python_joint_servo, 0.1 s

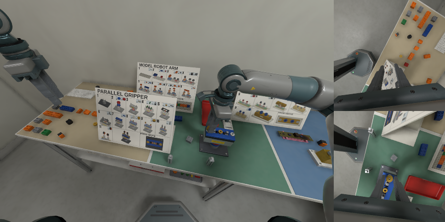R joints 86 47 -82 129 -89 96 -5, 469 -204 155, 0 -1 -100, 100 -5 0, 31. L joints 116 70 -96 110 -75 104 -24, 501 439 306, 0 0 -100, 91 42 0, 37. Torso joints 729. Base. Head 0 46. Camera 136 1 613, 69 0 -72, 0 -100 0
right.servo_j([1.498, 0.818, -1.437, 2.250, -1.561, 1.672, -0.090])
right.gripper.move(0.031)
left.servo_j([2.024, 1.219, -1.677, 1.918, -1.312, 1.811, -0.415])
left.gripper.move(0.037)
torso.move(0.729)
base.move(0.000, 0.000, 0.000)
head.move(0.000, 0.801)

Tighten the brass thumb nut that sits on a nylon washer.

right.servo_j([1.491, 0.823, -1.427, 2.252, -1.562, 1.670, -0.758])
base.move(0.000, 0.000, 0.001)
